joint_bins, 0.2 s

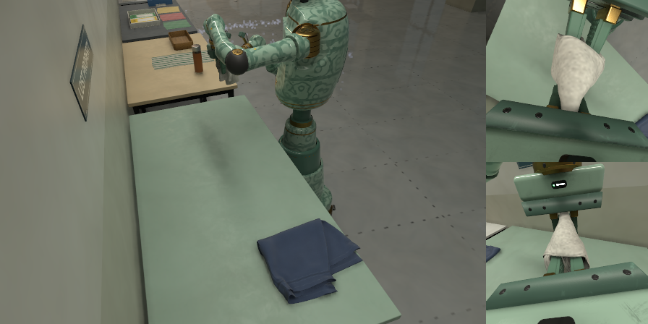R joints 12 -4 -45 132 161 76 155, 383 98 1187, 68 70 -22, 73 -67 12, 11. L joints 89 35 -76 108 138 -122 -18, 407 121 1169, -7 -8 -99, -72 69 0, 14. Torso joints 450. Base. Camera 218 1580 1791, 6 -78 -63, -100 -5 -3

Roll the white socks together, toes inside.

128 128 128 128 128 128 128 28 128 128 128 126 128 127 126 24 128 128 128 128
